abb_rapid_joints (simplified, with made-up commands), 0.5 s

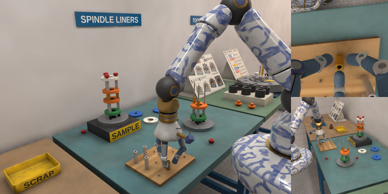R joints -10 34 42 118 -35 41 18, 347 280 867, 0 0 -100, 56 83 0, 26, tips 0 -21 147, 18 11 147, -18 10 147. Torso joints 520. Base. Camera -78 755 1289, 71 -64 -29, -68 -73 -4
MoveAbsJ [-9.7,34.0,42.0,118.2,-35.0,40.6,18.2], v10, fine, tool0;
g_MoveTo 25.9;
Set_thumb [0.0,-21.0,147.0];
Set_index [18.3,10.7,146.6];
Set_middle [-18.0,10.2,146.6];
Set_torso [519.7];
Set_base [0.0,0.0,0.0];

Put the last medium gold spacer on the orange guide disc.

MoveAbsJ [-10.0,34.2,41.8,117.9,-35.2,40.6,18.4], v10, fine, tool0;
g_MoveTo 0.0;
Set_thumb [0.0,-9.3,147.1];
Set_index [10.0,6.3,146.7];
Set_middle [-10.9,5.6,146.7];
Set_base [0.0,-0.1,0.0];
